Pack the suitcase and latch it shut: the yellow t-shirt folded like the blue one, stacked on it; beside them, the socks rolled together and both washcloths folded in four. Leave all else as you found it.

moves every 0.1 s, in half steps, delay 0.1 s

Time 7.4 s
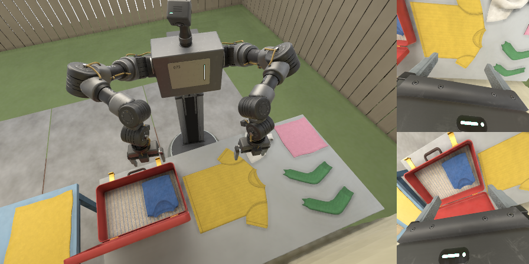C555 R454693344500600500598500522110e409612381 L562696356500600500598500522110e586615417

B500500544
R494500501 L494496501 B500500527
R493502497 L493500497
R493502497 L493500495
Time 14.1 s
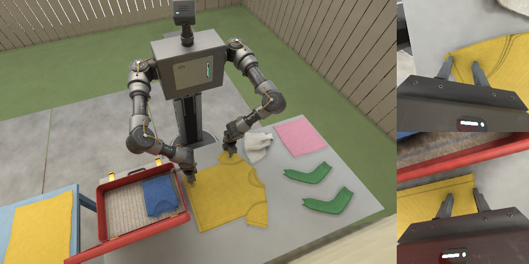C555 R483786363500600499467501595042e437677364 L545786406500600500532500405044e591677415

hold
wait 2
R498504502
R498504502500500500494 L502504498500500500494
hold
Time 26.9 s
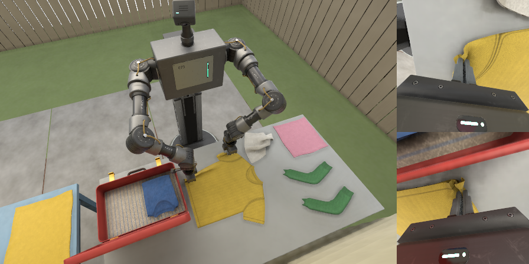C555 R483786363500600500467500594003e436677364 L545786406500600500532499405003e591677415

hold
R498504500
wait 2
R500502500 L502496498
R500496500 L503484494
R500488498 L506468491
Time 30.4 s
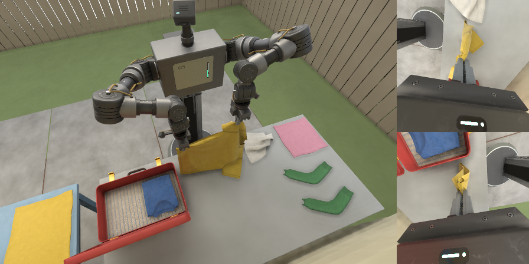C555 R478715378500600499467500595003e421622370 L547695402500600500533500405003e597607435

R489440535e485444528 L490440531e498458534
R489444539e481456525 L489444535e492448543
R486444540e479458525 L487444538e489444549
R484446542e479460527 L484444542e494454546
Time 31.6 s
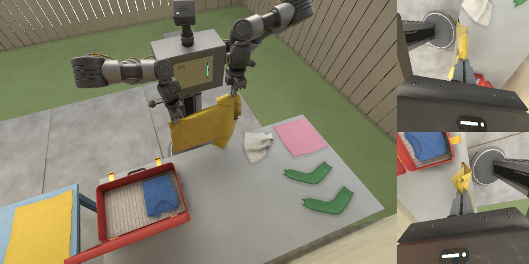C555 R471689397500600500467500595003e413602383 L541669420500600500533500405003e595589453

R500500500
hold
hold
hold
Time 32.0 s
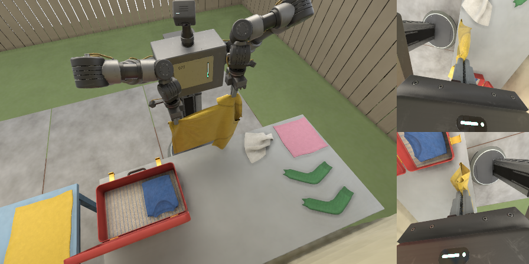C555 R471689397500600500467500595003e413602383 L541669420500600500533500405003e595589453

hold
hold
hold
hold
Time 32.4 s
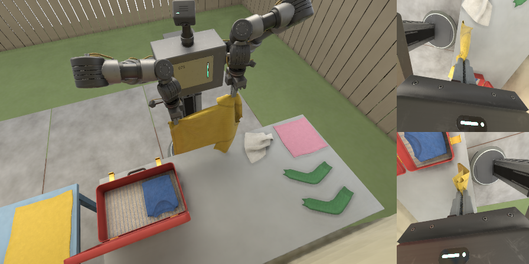C555 R471689397500600500467500595003e413602383 L541669420500600500533500405003e595589453

hold
hold
hold
hold
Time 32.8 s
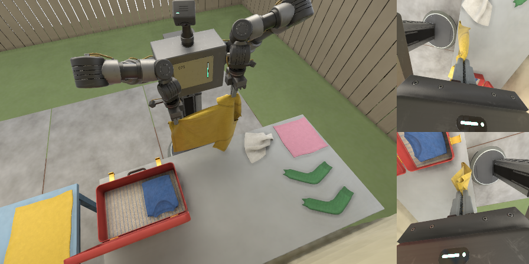C555 R471689397500600500467500595003e413602383 L541669420500600500533500405003e595589453

hold
hold
hold
hold
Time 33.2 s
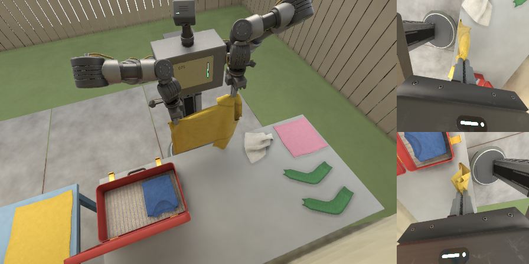C555 R471689397500600500467500595003e413602383 L541669420500600500533500405003e595589453

hold
hold
hold
hold
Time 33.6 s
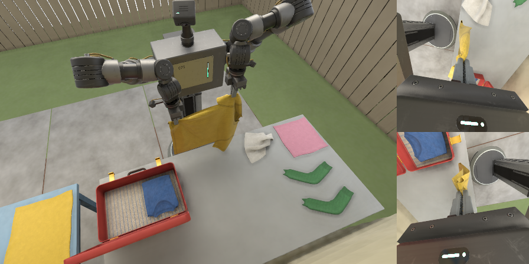C555 R471689397500600500467500595003e413602383 L541669420500600500533500405003e595589453

hold
hold
hold
hold
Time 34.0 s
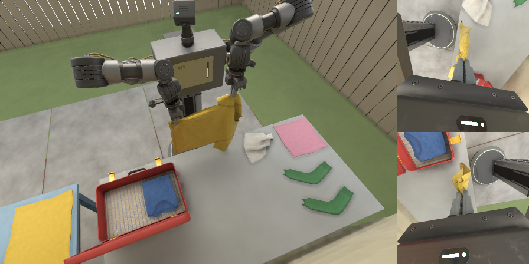C555 R471689397500600500467500595003e413602383 L541669420500600500533500405003e595589453

hold
hold
hold
hold
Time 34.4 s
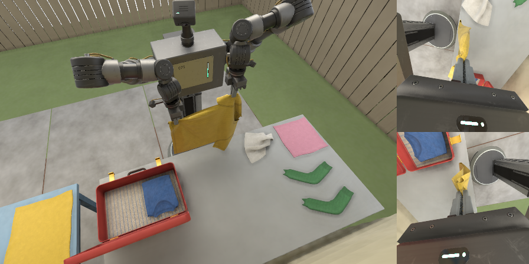C555 R471689397500600500467500595003e413602383 L541669420500600500533500405003e595589453

hold
hold
hold
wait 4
R496500509 L498500510
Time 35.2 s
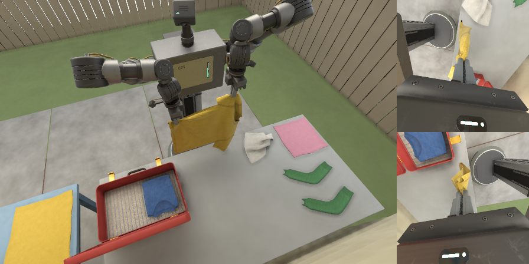C555 R471689397500600500467500595003e413602383 L541669420500600500533500405003e595589453

R495500517 L496500520
R494502521 L498502524500500502500
R495506517 L498506520
R500518500502500498500 L504518501
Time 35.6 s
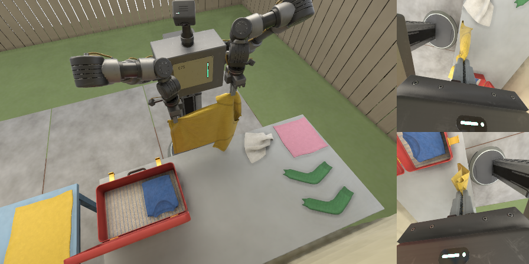C555 R470689400500600500467500595003e413601384 L540669424500600500533500405003e597590455

R508530479 L508530479
R511534461 L511532463
R512528456 L512526457
R514518458 L514518456
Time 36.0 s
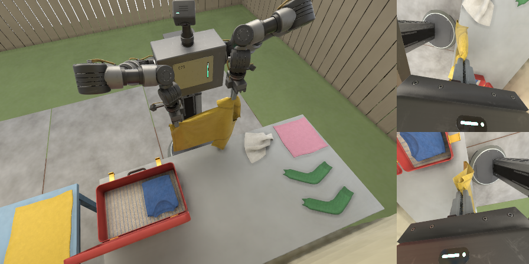C555 R472695394500600501467499594003e414607379 L542675418499600501532501405003e597593450

R514512460 L516514458
R516510458 L516510458e493506484
R517510454 L516510456
R515512454498500500500 L515512454
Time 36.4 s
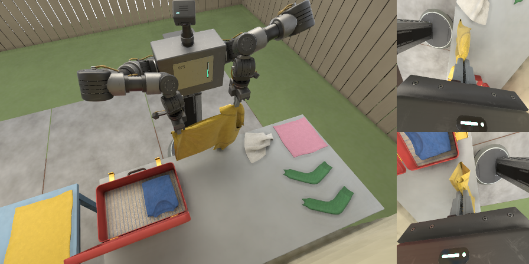C555 R475697387500600501467499594003e416610377 L545677411499600500533501405003e597595447

R514516458496500499500e513508494 L514516458498500500500
R513520462 L513520462496500497500
R513524464494500499500 L515522464494500497500
R511528465494500499500 L513528466494500499500
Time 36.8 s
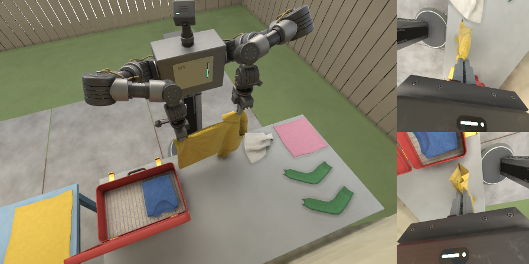C555 R478702377501600499467501595003e419613375 L548682401500600499533499405003e595598442

R511532465494500499500 L513532466494500499500
R513536466494500499500 L513536466494500497500
R513536466494500497500 L513536466
R510536467494500497500 L510534467494500499500
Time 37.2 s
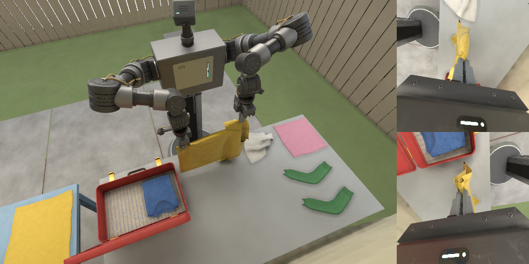C555 R481709370502600495467505594003e422618372 L551689394501600496532495406003e595603437

R510534467494500497500 L510534467494500499500
R510534467494500499500 L510532467492500499500
R512532468492500499500 L512532468493500497500e495516483
R512534468493500497500 L512534468493500497500e495516485
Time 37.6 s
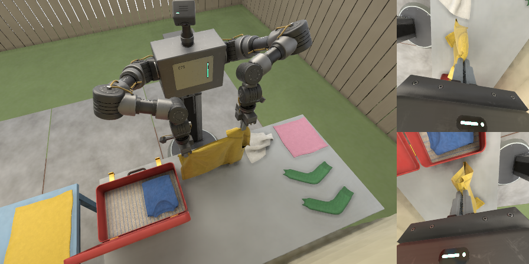C555 R483716364503600492467509594003e424624369 L553695388503600491532491406003e595608433

R512534468493500497500 L512534468493500497500e497520483
R510534467493500497500 L510534469492500499500e499522484
R510532467492500499500 L510532467492500499500
R510534469492500499500 L512534470494500497500
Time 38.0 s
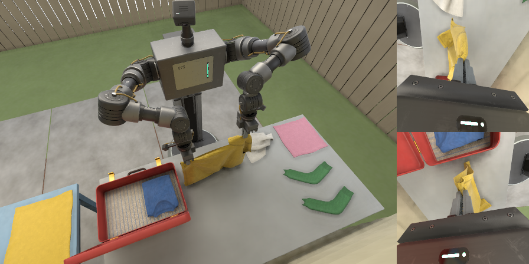C555 R485722358505599488468513594003e426628368 L555702382504599487532487406003e595611431

R512534470493500497500e511518494 L512534470494500497500
R510534467493500497500e509520494 L510536469492500499500
R510534469493500497500 L510534467492500499500
R510536469492500499500 L512534470493500497500
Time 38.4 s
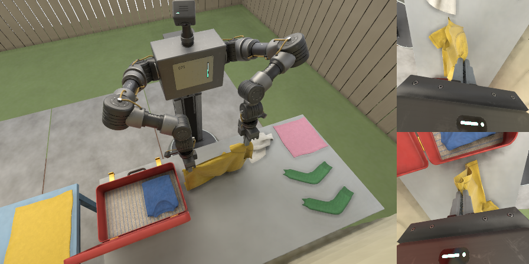C555 R487729351506598483468518593003e428632366 L557709375505598483532482407003e594616427

R512534470492500499500 L512534470493500497500
R510534467493500497500 L512534470493500497500
R510534467493500497500 L512534468492500499500
R510534469493500497500 L510534467490500498500
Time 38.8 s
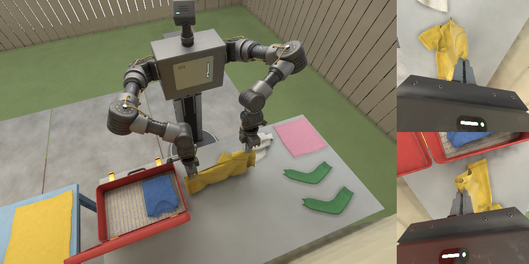C555 R489736345508597478468523592003e430638365 L559716369507597479532478408003e593621423

R512534470491500496500 L510534467491500496500
R512534468491500496500 L512534470491500496500
R510534467490500498500 L512534468491500496500
R510534467488500498500 L512534468489500496500
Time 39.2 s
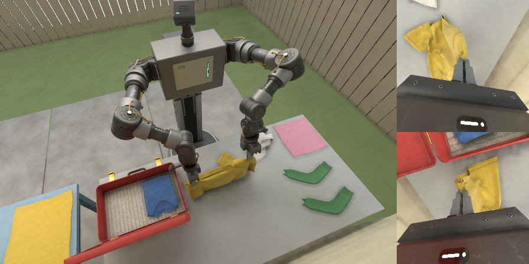C555 R492744337510596472469529590003e433646363 L562724361509596472531471410003e593629420

R512534470489500496500 L510534467489500496500
R510534469491500496500 L510534469491500496500e494524489
R510534467491500496500 L510534469490500498500e494524489
R510534467491500496500 L512532470490500498500e496528489
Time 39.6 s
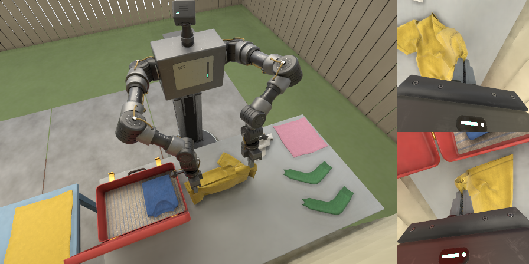C555 R494750332512594467470535589003e435651363 L564730356511594467530465411003e592633418

R510536469491500496500 L512534470491500496500e504542491
R512534470489500496500 L512534468489500496500e506550491
R512532470489500496500 L512534470491500496500e503544493
R509530471491500496500 L509532471491500496500
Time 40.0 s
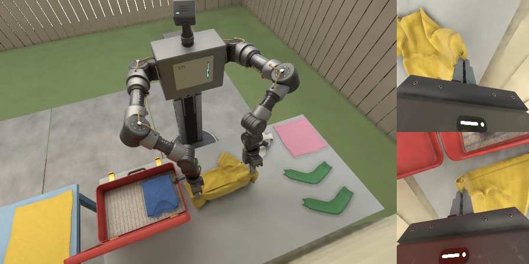C555 R496758324514590460471543586003e437659363 L566738349513591460530458414003e592643415

R507526475492500499500e502536500 L507526475493500497500
R506520481494500499500e498532500 L505520483492500499500
R504514489496500499500 L504514489
R503508494 L503506494
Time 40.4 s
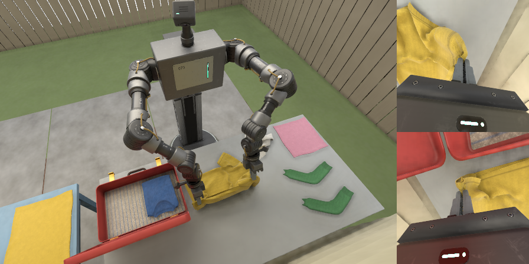C555 R498763320515589457471546584003e438665363 L567743344514589456529454416003e592648414

R502502498498500500500 L503500496
hold
L500500502498500498500
hold
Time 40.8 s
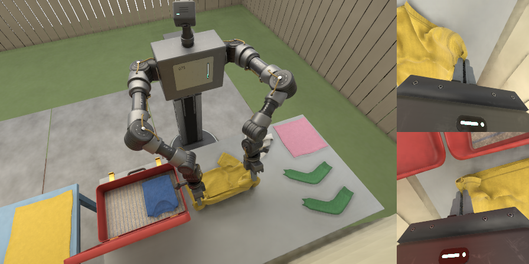C555 R498763320515589456471547584003e438665363 L568743344514589456529454416003e591648414

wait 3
L500498500
hold
R500500500498500500500 L500500498
R501504496 L503506493
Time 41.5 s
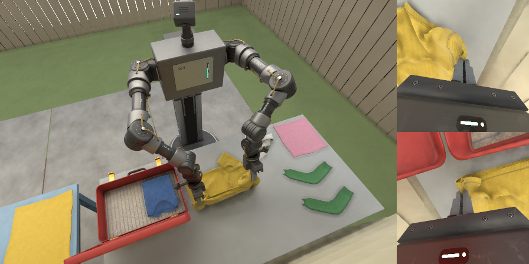C555 R498763320515588456471547584003e438665363 L568743344515588456529453416003e591648414

R503508493496502501500 L507512483498500500500
R507516485495502503500 L511522474494500499500
R510520479493504503500 L517532464492500499500
R513526474491504502500 L520538459491500496500e495552493
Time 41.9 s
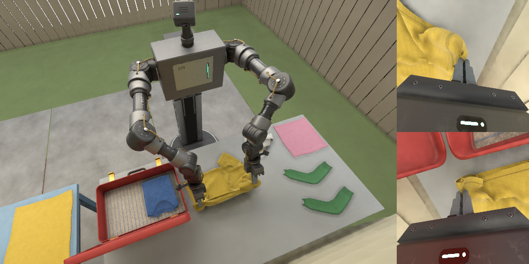C555 R499766317513587453472549583003e441668363 L570747339516587453528451418003e590653413

R515526472489504504500 L518540457491500496500e493558493
R513526472487504504500 L518540461489500496500
R511526474487506504500 L517536463489500496500
R511524476489506504500 L514532468489500496500
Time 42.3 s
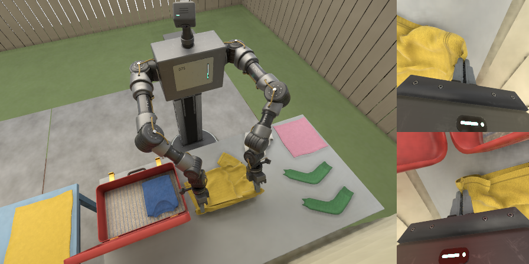C555 R502771312510584447473553580003e447673365 L573754332518584449527446421003e589661412

R510522479489506504500e528540515 L511532474491500496500
R510518481489506504500 L510528479488500498500
R507520483489504504500 L508524481488500498500e501538504
R507518483487504504500 L507524487491500496500e505540507
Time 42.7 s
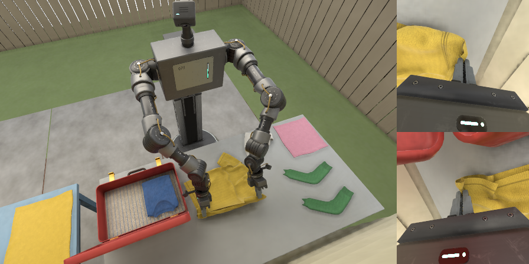C555 R504775308505581441475558577003e453680368 L575761326519580443526440425003e586668411

R507514485487504504500 L507518487491500496500
R504512489489506504500 L506514491489500496500
R502506490489506504500 L503512493489500496500
R501506494489506506500 L503508494491500496500
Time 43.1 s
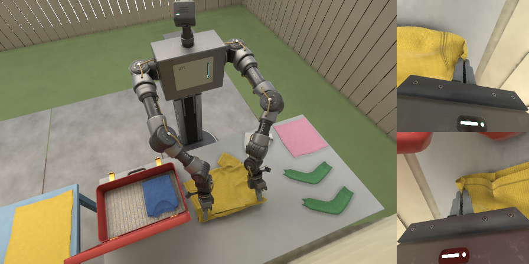C555 R505778305501576435475563574003e459685371 L577764324521575438524434429003e587675412

R501502494489504506500 L501504496491500496500
R500500498491504502500 L500502502
R498500500496502501500 L498500510500500500500
R499500504 L492496519504500503500
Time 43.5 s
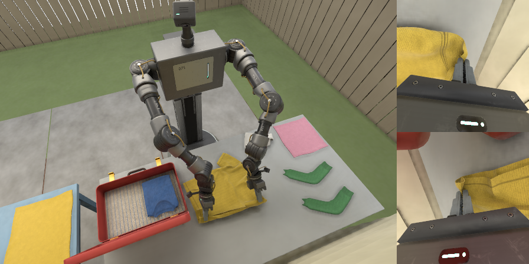C555 R505779304497572430476567570003e463689374 L577765324522572434523431432003e588677413

R499500504502500502500 L487494528507500503500
R499498506 L485494538508498501500
R499498508502500500500 L484492544510498502500
R495498507502500500500 L483494546509500504500e517478505
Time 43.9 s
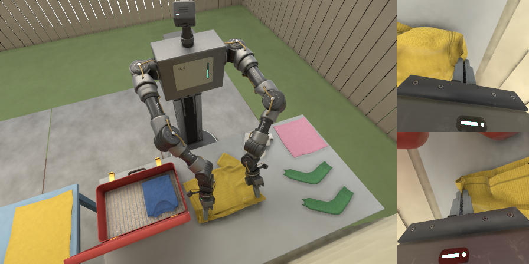C555 R505779305496573431475566571003e463688373 L574764331521576439525435428003e591674414

R495500507502500500500 L482494543509500504500
R497500507502500500500 L482500539509500504500
R499502508502500500500 L485504536509500504500
R499502506504500501500 L487510536511500504500
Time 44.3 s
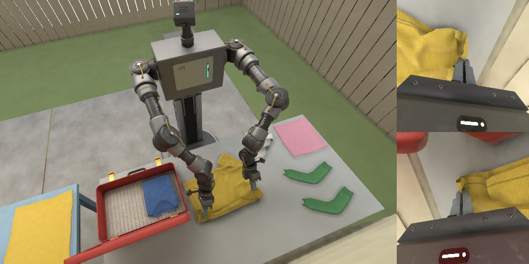C555 R504779307496574432475565572003e462687373 L570764339519580443527440424003e593671415

R499504506 L487516536512500502500
R497504506 L487520536512500502500
R497506506502500502500 L485522536511500504500
R497504506 L487524534511500504500
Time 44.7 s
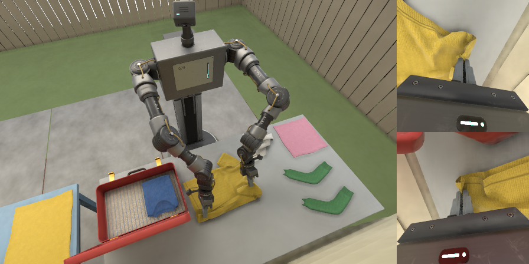C555 R504780308496575434475563573003e461688373 L568767346518584449528446420003e594672415

R499504506502500500500 L488526532513500505500e493506497
R499506506504500501500 L489526528513500505500
R497506506 L489526524513500505500
R497506506504500501500 L490530522513500505500
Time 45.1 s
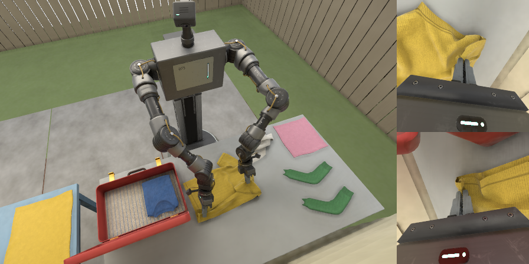C555 R503781309495576436474561575003e462688373 L565773352515589458529455416003e593674415

R499506506504500501500 L492532521513500505500
R499506504506502503500 L492530519513500505500
R499506506 L495530515511500504500
R497504506504500501500 L494524511507500503500
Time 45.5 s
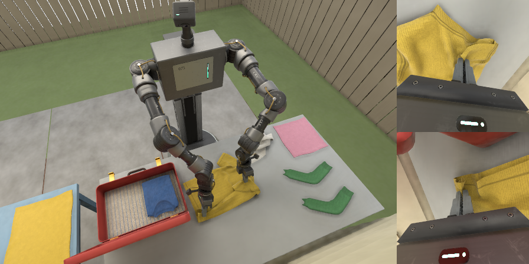C555 R503782310494578438474559577003e463689374 L564779356512593466531464412003e591678415

L497516507506500501500
R500500500 L497508504504500501500
hold
R500500500
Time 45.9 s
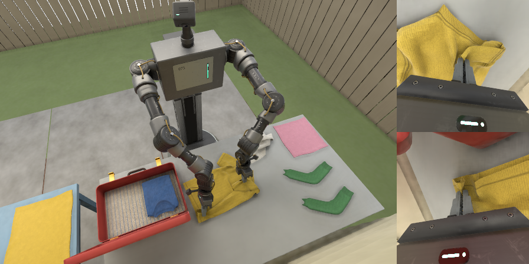C555 R503783310494579439474558577003e462689373 L563782357511594468531466411003e591679415

L500500502
hold
hold
hold
hold
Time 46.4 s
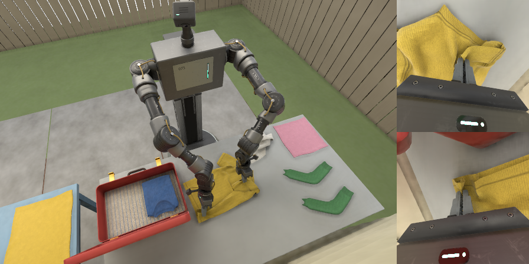C555 R503782310494579439474558577003e462689373 L563782357511594468531466411003e591679415

R500500500500500502510 L500500500500500500510
R500500502500500502518 L500500502500500500518
R499500506 L499500506
R496496511500500500537 L496498509500500500522
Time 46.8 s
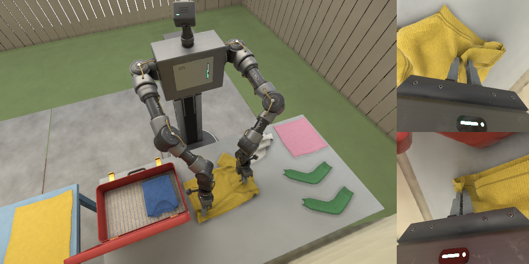C555 R503783310493579439473558577003e462689374 L563782357511594468531466411021e591679415

R491488527504500501500 L490488521502500500500
R486478544510500502500 L484476530508500501500
R480468553516498501500e468456476 L481466537511496504500
R479460557522498500500 L479460539511490506500
